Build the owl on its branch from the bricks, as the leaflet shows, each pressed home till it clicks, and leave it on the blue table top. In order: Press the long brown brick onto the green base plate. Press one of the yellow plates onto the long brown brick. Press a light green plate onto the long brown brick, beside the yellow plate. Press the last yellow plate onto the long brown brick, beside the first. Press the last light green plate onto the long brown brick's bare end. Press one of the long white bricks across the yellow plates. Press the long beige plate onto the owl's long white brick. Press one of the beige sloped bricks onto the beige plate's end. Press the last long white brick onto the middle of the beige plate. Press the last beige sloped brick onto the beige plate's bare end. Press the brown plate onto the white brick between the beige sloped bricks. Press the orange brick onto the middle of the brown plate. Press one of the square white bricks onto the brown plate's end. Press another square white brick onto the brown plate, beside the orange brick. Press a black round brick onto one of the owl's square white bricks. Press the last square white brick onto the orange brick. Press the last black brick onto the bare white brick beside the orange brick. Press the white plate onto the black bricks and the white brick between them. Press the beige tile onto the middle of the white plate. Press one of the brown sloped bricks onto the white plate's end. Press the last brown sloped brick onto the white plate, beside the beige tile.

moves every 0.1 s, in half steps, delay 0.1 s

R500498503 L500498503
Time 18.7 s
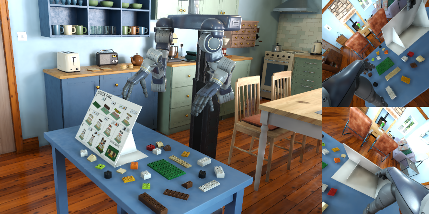C516 R472595619500600500417500444096t515488623i521606624m504606625r487607622l472604602e501593693 L552598575500600500583500555096t515512623i521394624m504394625r487393622l472396602e591594644

hold
R498494501497500500500
R495488497494500499500
R489478493492502499500e485494492
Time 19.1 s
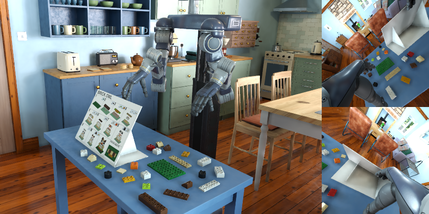C516 R472594618500600499417499444096t515488623i521606624m504606625r487607622l472604602e501593693 L552598575500600500583500555096t515512623i521394624m504394625r487393622l472396602e591594644

R485470489489502496500e477492488
R480462488486502496500e474490485
R474452488482502497500e470490486
R471444487480502498500e463486487
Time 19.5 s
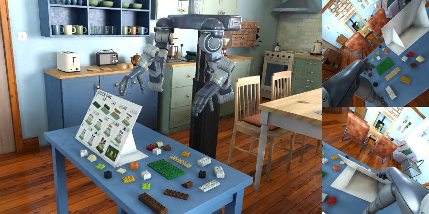C516 R468587615502599490416497446096t515488623i521606624m504606625r487607622l472604602e497592691 L552598575500600500583500555096t515512623i521394624m504394625r487393622l472396602e591594644

R467436488479502499500e454482486
R461430491477502501500e449480488
R456426497477502501500e442478493
R453422503477502504500e436474498
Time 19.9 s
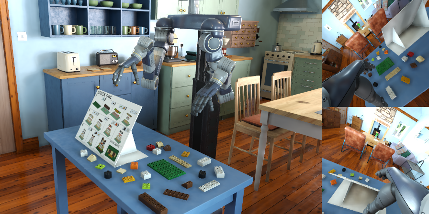C516 R460573612502597474415488448096t515488623i521606624m504606625r487607622l472604602e487588688 L552598575500600500583500555096t515512623i521394624m504394625r487393622l472396602e591594644

R452420508478500505500e429472505
R453422516479500507500e425468513
R455426524482500507500e421466524
R456430531486500509500e420462535
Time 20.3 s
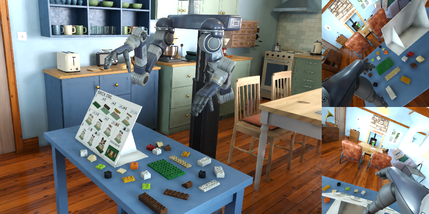C516 R449555613498591459416477452096t515488623i521606624m504606625r487607622l472604602e472582689 L552598575500600500583500555096t515512623i521394624m504394625r487393622l472396602e591594644

R457438539491500510500e421458545
R460448546493498511500e424458558
R464460551498500510500e428456567
R466472557502502509500e436452576
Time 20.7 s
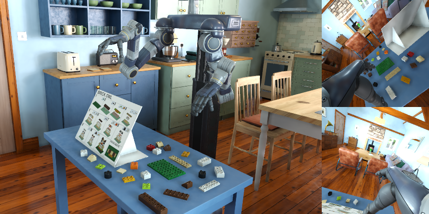C516 R439543621491588453418467453096t515488623i521606624m504606625r487607622l472604602e455572698 L552598575500600500583500555096t515512623i521394624m504394625r487393622l472396602e591594644

R467486561506502508500e445450587
R471498565512502505500e454450592
R474510569515504503500e464448595
R476518572517506502500e474448597
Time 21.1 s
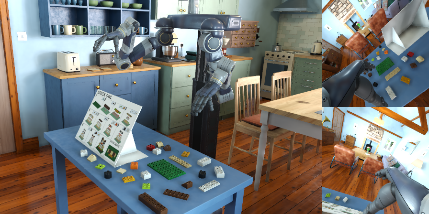C516 R432541635486590460419466452096t515488623i521606624m504606625r487607622l472604602e442562717 L552598575500600500583500555096t515512623i521394624m504394625r487393622l472396602e591594644

R477526576519508497500e484448597
R481532578521510493500e494448593
R485536580522512492500e502450590
R488538580521512491500e511452585
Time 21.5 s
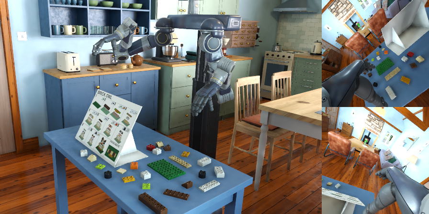C516 R427548652486596474415475454096t515488623i521606624m504606625r487607622l472604602e439550738 L552598575500600500583500555096t515512623i521394624m504394625r487393622l472396602e591594644

R493538579519512489500e517458577
R496536573518512490500e521462569
R499534568517512489500e521462560 L503500500
R503530563514512489500e522466549
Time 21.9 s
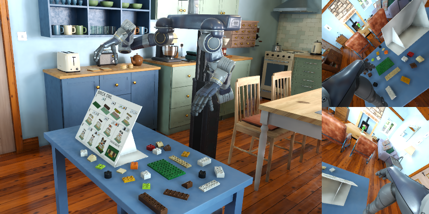C516 R426557669491599489410488459096t515488623i521606624m504606625r487607622l472604602e442541756 L552598575500600500583500555096t515512623i521394624m504394625r487393622l472396602e591594644

R506526555512512490500e520472543
R506520545511510491500e516476528
R505516535508508494500e514482523
R505510525506506495500e510488518
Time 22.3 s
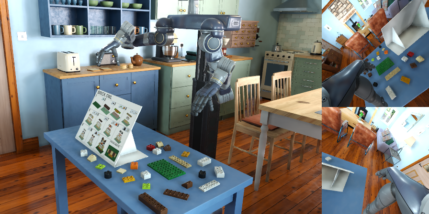C516 R427562680499600498406498466096t515488623i521606624m504606625r487607622l472604602e447535765 L552598575500600500583500555096t515512623i521394624m504394625r487393622l472396602e591594644

R503504513e505492509
hold
hold
R503498500
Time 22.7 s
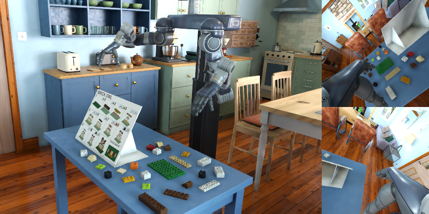C516 R427564683500600500405500468096t515488623i521606624m504606625r487607622l472604602e448533768 L552598575500600500583500555096t515512623i521394624m504394625r487393622l472396602e591594644

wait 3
R504498502
hold
hold
R503498500
hold
Ri501500500r500489501l500498501
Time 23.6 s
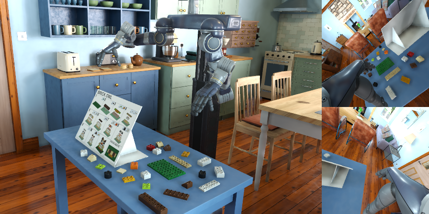C516 R427563683500600500405500468096t515488623i521606624m504606625r487607622l472604602e448533768 L552598575500600500583500555096t515512623i521394624m504394625r487393622l472396602e591594644

Ri502500500m501500500r500458494l502476507
Ri502500500m502500500r502437467l506446496
Rm502500500r503452448l507440467
Rl505464455
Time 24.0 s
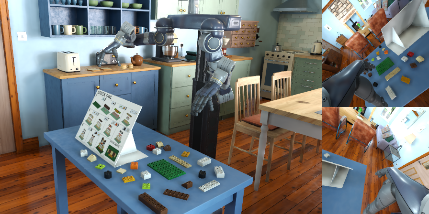C516 R427563683500600500405500468096t515488623i523605624m505606625r489548600l476560604e448533768 L552598575500600500583500555096t515512623i521394624m504394625r487393622l472396602e591594644

Rl501491467
Rl500501486
Rr500500498l500501496
Rr500500496l500501497 B500504501
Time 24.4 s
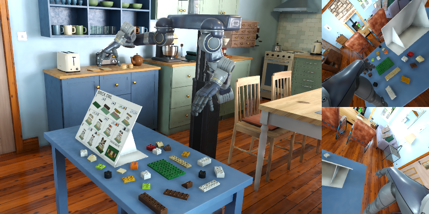C516 R427563683500600500405500468096t515488623i523606624m506606625r490540570l479538562e448533768 L552598575500600500583500555096t515512623i521394624m504394625r487393622l472396602e591594644

B501513503
B503526505
B505538508
B505548511
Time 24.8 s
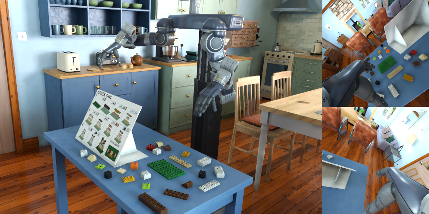C516 R430564676500600499406500467096t515488623i523606624m506606625r490540567l478539560e450533762 L556597569500600500583500556096t515512623i521394624m504394625r487393622l472396602e594594639

B506555512
B506560513
B506562513
B506561513
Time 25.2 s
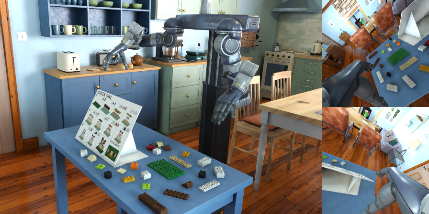C516 R443563648500600500407500463096t515488623i523606624m506606625r490540567l478539560e459533737 L573598546500600500580500560096t515512623i521394624m504394625r487393622l472396602e607594620

B506557513
B506551511
B505542509
B503531507
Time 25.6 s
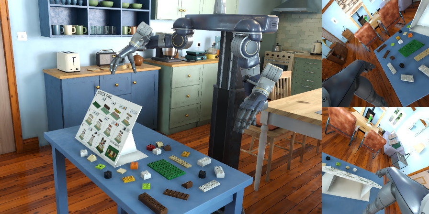C516 R457563622500600500408500460096t515488623i523606624m506606625r490540567l478539560e469533711 L590598525500600501578500562096t515512623i521394624m504394625r487393622l472396602e621594600

B502518504
hold
hold
hold
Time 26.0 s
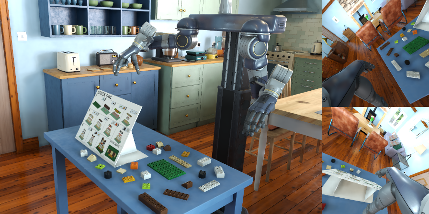C516 R460563616500600500409500459096t515488623i523606624m506606625r490540567l478539560e473533702 L595598520500600500578500563096t515512623i521394624m504394625r487393622l472396602e627594593

hold
hold
hold
hold
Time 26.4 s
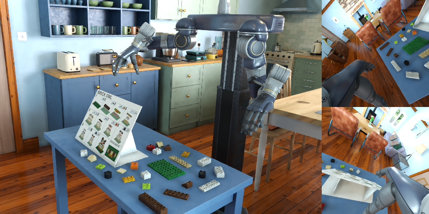C516 R460563616500600500409500459096t515488623i523606624m506606625r490540567l478539560e473533702 L594598520500600500578500563096t515512623i521394624m504394625r487393622l472396602e626594593

hold
hold
R489496483t500505501i500491501m500494500
R477496460500502500500t500512501i500485501m500488500
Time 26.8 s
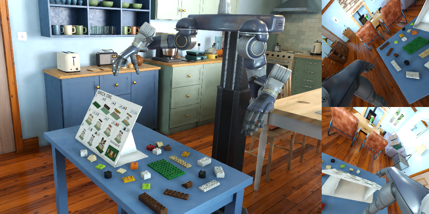C516 R459563616500600500409500459096t515488623i523605624m506606625r490540567l478539560e473533702 L594598520500600500578500563096t515512623i521394624m504394625r487393622l472396602e626594593

R464500437500504500500t500512501i501487500m500488500
R454506425500506500500t500513500i501489500m500488500e466488432
R448510417500506500500t500511500i500495500m500489500e468490420
R446512413499506503500t500505500i500496500m500495500e472494420
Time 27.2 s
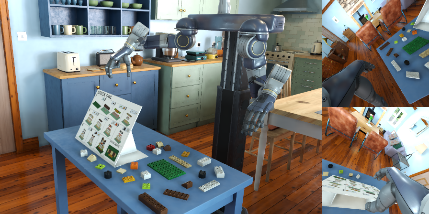C516 R450564601501600500407501462070t515504624i524587625m506590625r490540567l478539560e466531690 L594598520500600500578500563096t515512623i521394624m504394625r487393622l472396602e626594593

R448514412499504503500i500499500m501500500e478496418
R445514412498504501500t500508500i500495500m500497500r500501498l501500499e484496416
R445516412498506501500t500502500i500499500m500497500r500501500l501500500e490502415
R445518412498506501500t500509500i499495500m500495500r500500499l500500499e495498411
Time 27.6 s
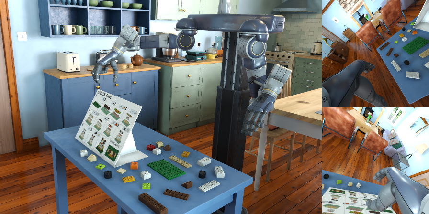C516 R438567582501600501406501466058t515511624i524583625m506585625r490540566l479539559e461530671 L594598520500600500578500563096t515512623i521394624m504394625r487393622l472396602e626594593

R445520412498506501500t500498500i500502500m500499500r500500501l500500501
R446518413499506503500t500497500i500502500m500501500
R454518425499504503500
R461516439497504502500
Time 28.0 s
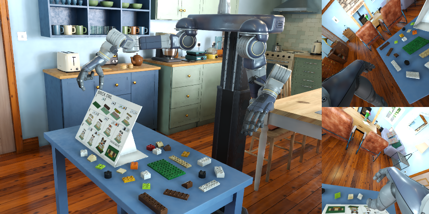C516 R426572562501600501405501470058t515511625i524584625m506584625r490540566l479539560e462530651 L594598520500600500578500563096t515512623i521394624m504394625r487393622l472396602e626594593

R472512459
R483508475499502503500
R492504491
hold
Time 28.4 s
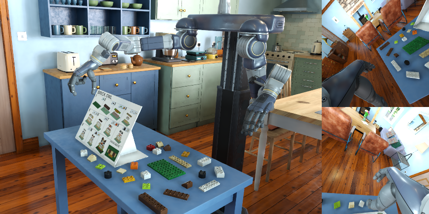C516 R420575554500600501404500471060t515510624i524584625m506584625r490540567l479539560e464531639 L594598520500600500578500563096t515512623i521394624m504394625r487393622l472396602e626594593

hold
hold
Lm500501500
Li498500500m500515500r500508501l500501501
Li496500500m500547485r500538496l502520507
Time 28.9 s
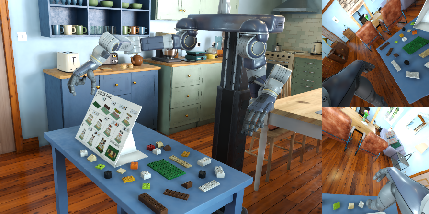C516 R420575554500600500404500471060t515510624i524584625m506584625r490540567l479539560e465531638 L594598520500600500578500563096t515512623i521394624m504394625r487393622l472396602e626594593

Li495500500m501554465r502562471l505552498
Lm502539454r502551451l507561471
Li498500500m502516466r503523453l505538452
Lm501504484l502511465
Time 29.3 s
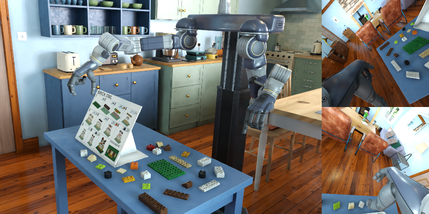C516 R420575554500600500404500471060t515510624i524584625m506584625r490540567l479539560e465531638 L594598520500600500578500563073t515512623i516396624m505452590r489456592l477450598e626594593

Ll500499484
Lr500500498
L489502505t500492501i500508501r500500499l500500497
L470506509t500488502i500511502
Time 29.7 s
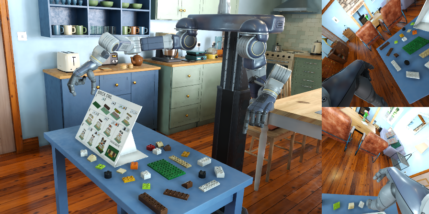C516 R420575554500600500404500471060t515510624i524584625m506584625r490540567l479539560e465531638 L594598520500600500578500563072t515512623i515394624m506456575r490460567l479461561e626594593

L445514511t500487501i500513501
L424524513t500489497i500513492
L412532509t500490491i500511488
L406536504t501488483i501511484
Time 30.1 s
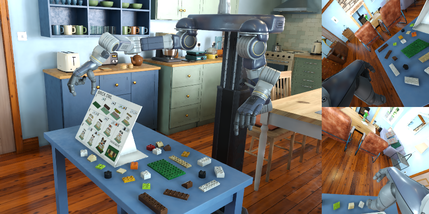C516 R420575554500600500404500471060t515510624i524584625m506584625r490540567l479539560e465531638 L582601522500600500578499563048t515497624i515412624m506456574r490460566l478461559e626594595

L404540498i500505491
L404542490i500503495
L403544486t499496497i500502498
L404546480498498501500t500495500i501505498m500500499r500500499
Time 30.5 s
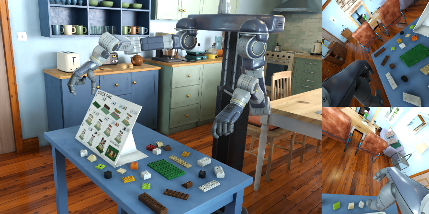C516 R420575554500600500404500471060t515510624i524584625m506584625r490540567l479539560e465531638 L561610521501600501578499563031t517485608i516422609m506456574r490460566l478461559e623595590

L408546475t500498499i500501499m500501500
L411546469m500501500
L412546463m500500501
L416548458i500500501m500499500r500500501
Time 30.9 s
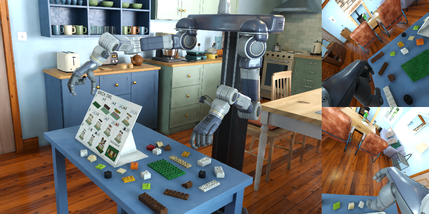C516 R420575554500600500404500471060t515510624i524584625m506584625r490540567l479539560e464531639 L541621515500600500577499564026t516482607i516425607m506457574r490460566l478461559e608599585

L420548453
L422548446
L425546442e401480475
L427546439
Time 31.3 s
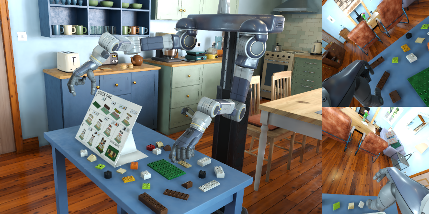C516 R420575554500600500404500471060t515510624i524584625m506584625r490540567l479539560e464531639 L522631505501600500577499564027t516482606i516425608m506456574r490460566l478461559e588598581

L432548435
L437546429
L446542431498498501500
L456536438
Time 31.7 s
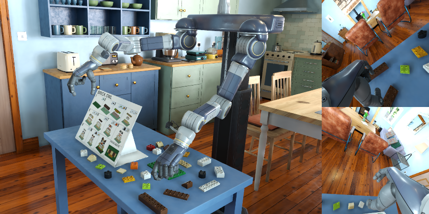C516 R420575554500600500404500471060t515510624i524584625m506584625r490540567l479539560e464531639 L507642491501600500577499563027t516482606i516425608m506456574r490460566l478461559e569591571

L468530449
L480520463
L490512478
L495508489
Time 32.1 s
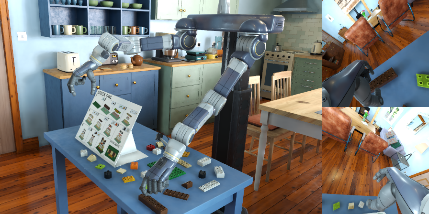C516 R420575554500600500404500471060t515510624i524584625m506584625r490540567l479539560e464531639 L498648479501600500577499564027t516482606i516425608m506456574r490460566l478461559e560583558

L498504497
hold
hold
hold
hold
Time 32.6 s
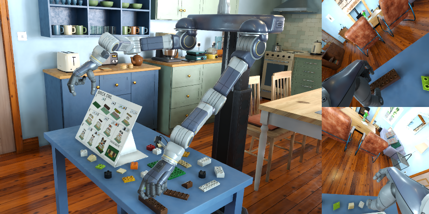C516 R420575554500600500404500471060t515510624i524584625m506584625r490540567l479539560e464531639 L497650477500600500577500564027t516482606i516425608m506456574r490460566l478461559e560581556

hold
L503498501
L503500501
L502512503
L501526504501500502500
L501532504
L502530503
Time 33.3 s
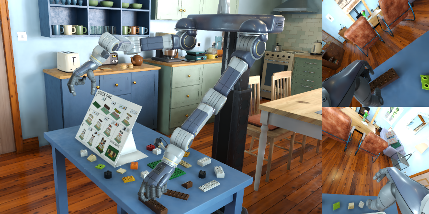C516 R420575554500600500404500471060t515510624i524584625m506584625r490540567l479539560e464531639 L497653477500600500577500564027t516482606i516425608m506456574r490460566l478461559e560581555

L502522503
L501512502
L503506501
hold
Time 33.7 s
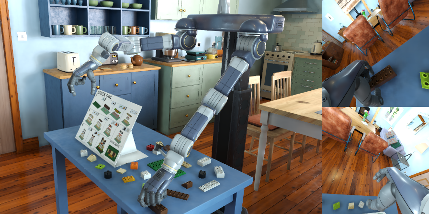C516 R420575554500600500404500471060t515510624i524584625m506584625r490540567l479539560e464531639 L497658477500600500577500564027t516482606i516425608m506456574r490460566l478461559e560580552

hold
L501498502
hold
hold
hold
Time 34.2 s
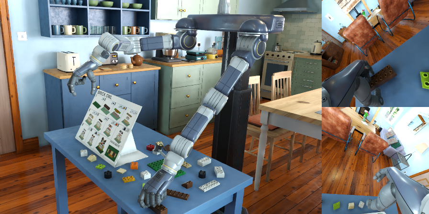C516 R420575554500600500404500471060t515510624i524584625m506584625r490540567l479539560e464531639 L497659477500600500577500564027t516482606i516425608m506456574r490460566l478461559e560580552

hold
L505496504
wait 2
L502496503
hold
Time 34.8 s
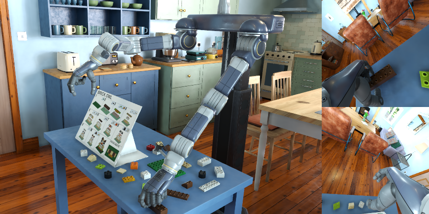C516 R420575554500600500404500471060t515510624i524584625m506584625r490540567l479539560e464531639 L498659478500600500577500564027t516482606i516425608m506456574r490460566l478461559e560580552

hold
Lt501493500i501508500
Lt501489500i501512500
Lt501490500i501512500
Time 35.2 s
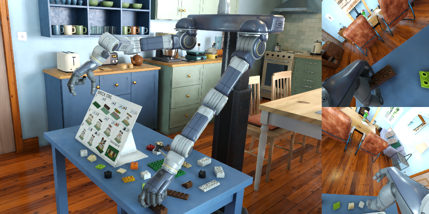C516 R420575554500600500404500471060t515510624i524584625m506584625r490540567l479539560e464531639 L498659478500600500577500564024t516480606i517427608m506456574r490460566l478461559e561580553

Lt500496500i500501499
Lt500502499i501503497m500500499r500500499
Lt500498497i502508495m500500497r500500497l501499498
Lt500494497i502511495
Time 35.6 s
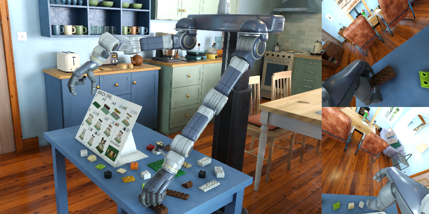C516 R420575554500600500404500471060t515510624i524584625m506584625r490540567l479539560e464531639 L498659478500600500577500564017t517476607i517432608m506456574r490460566l478461559e561580553

Lt500492497i501508497m500500497r500500497l501499497
L503490501t500490497i501512496m500500497r500500497
L504476502i502512496m500500497r500500497l500500498
L505468504i502513495m500500497r500500497l500500498
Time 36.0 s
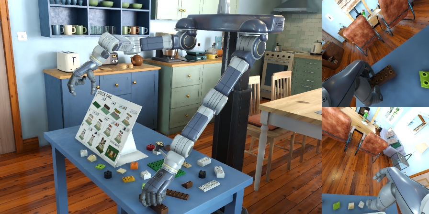C516 R420575554500600500404500471060t515510624i524584625m506584625r490540567l479539560e464531639 L498658478500600500577500564016t517475606i517433608m506456570r490460562l479460556e561580553

L504468502m500500497r500500497l500500498
L502476503
Lm500500497r500499497l500499498
hold
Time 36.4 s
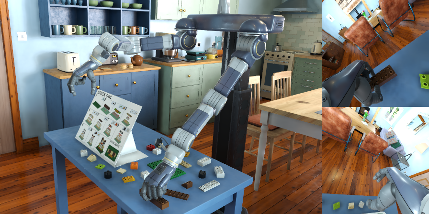C516 R420575554500600500404500471060t515510624i524584625m506584625r490540567l479539560e464531639 L498652478500600500577500564016t517476607i517434608m506456566r491460559l479460554e561582556

L503498501
Lm500499498r499499499l500499499
L503488505
L503470512
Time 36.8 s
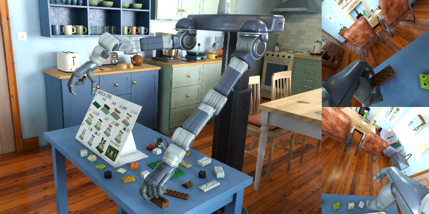C516 R420575554500600500404500471060t515510624i524584625m506584625r490540567l479539560e464531639 L498652478500600500577500564016t517476607i517434608m506456564r490459557l478459552e561582556

L505448521r500498499l500500499e496506529
L507428529e496510537
L509414535e500512536
L510410539500502500500e503510532
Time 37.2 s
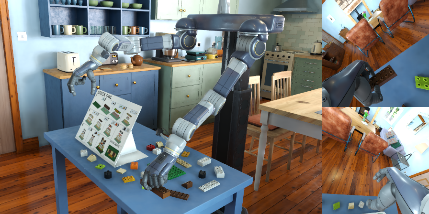C516 R420575554500600500404500471060t515510624i524584625m506584625r490540567l479539560e464531639 L499641482499600500577501564016t517475607i517434608m506455563r490457556l478458551e561584563

R503498501 L509406542
L510406544
L509406542
L509406542502502499500
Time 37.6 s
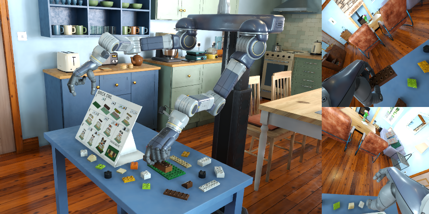C516 R420575554500600500404500471060t515510624i524584625m506584625r490540567l479539560e464531639 L500621490499600499577501564016t517475607i517434608m506455563r490457556l478458551e562587570

L509404542
L512404543
L510404544e470480506
L510404544502502499500e465474505
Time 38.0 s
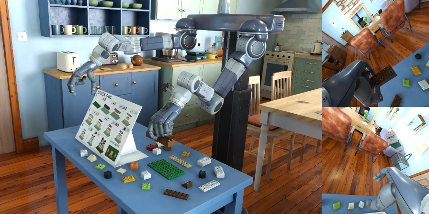C516 R420575554500600500404500471060t515510624i524584625m506584625r490540567l479539560e464531639 L502601500499600499578501563016t517475607i517434608m506455563r490457556l478458551e560586573

L509412542
L508422536
L507438529
L506454520
